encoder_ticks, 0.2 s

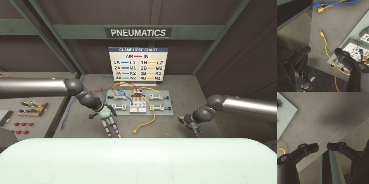R joints 72 76 -113 131 -59 -29 -89, 282 -329 135, 1 1 -100, -68 -73 -1, 15, tips 0 -18 129, 23 101 130, 0 15 130, -23 102 129. L joints 90 60 -119 134 -50 -1 -11, 296 151 215, -18 -40 -90, 95 16 -26, 53, tips 0 36 145, 23 -103 129, 0 -35 147, -23 -98 133. Torso joints 924. Base. Head 0 57. Camera 124 0 817, 54 0 -84, 0 -100 0
2871,2914,763,3543,1371,1723,1037,15,0,-18,129,23,101,130,0,15,130,-23,102,129,3070,2731,697,3572,1478,2037,1928,53,0,36,145,23,-103,129,0,-35,147,-23,-98,133,924,0,0,2048,2048,2699

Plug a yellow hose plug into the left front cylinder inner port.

2845,2848,775,3553,1358,1688,1289,16,0,-18,129,23,102,129,0,15,130,-23,102,130,3049,2769,703,3522,1483,2126,2024,38,0,30,145,23,-102,129,0,-29,147,-23,-103,128,924,0,0,2048,2048,2699
